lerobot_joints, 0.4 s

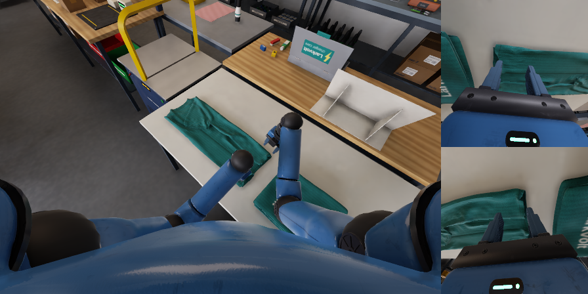R joints 7 13 100 6 -108 -138, 520 -251 118, 9 8 -99, -73 -67 -12, 50. L joints -48 7 106 -8 -106 -2, 382 -73 118, 19 0 -98, 72 68 14, 50. Torso joints 736. Base. Head 0 60. Camera 97 0 846, 50 0 -87, 0 -100 0
{"right_j1.pos": 7.3, "right_j2.pos": 12.6, "right_j3.pos": 99.6, "right_j4.pos": 5.6, "right_j5.pos": -107.5, "right_j6.pos": -137.8, "right_grip.pos": 53, "left_j1.pos": -48.0, "left_j2.pos": 7.0, "left_j3.pos": 106.3, "left_j4.pos": -8.3, "left_j5.pos": -105.6, "left_j6.pos": -2.3, "left_grip.pos": 54, "t1.pos": 736.4, "forward.pos": 0.0, "left.pos": 0.0, "turn_left.pos": 0.0, "pan.pos": 0.1, "tilt.pos": 59.9}

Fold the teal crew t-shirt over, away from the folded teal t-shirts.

{"right_j1.pos": 7.3, "right_j2.pos": 13.6, "right_j3.pos": 97.9, "right_j4.pos": 5.8, "right_j5.pos": -107.2, "right_j6.pos": -140.7, "right_grip.pos": 53, "left_j1.pos": -50.7, "left_j2.pos": 10.2, "left_j3.pos": 101.9, "left_j4.pos": -8.2, "left_j5.pos": -104.6, "left_j6.pos": 3.0, "left_grip.pos": 54, "t1.pos": 736.4, "forward.pos": 0.0, "left.pos": 0.0, "turn_left.pos": 0.0, "pan.pos": 0.1, "tilt.pos": 59.9}
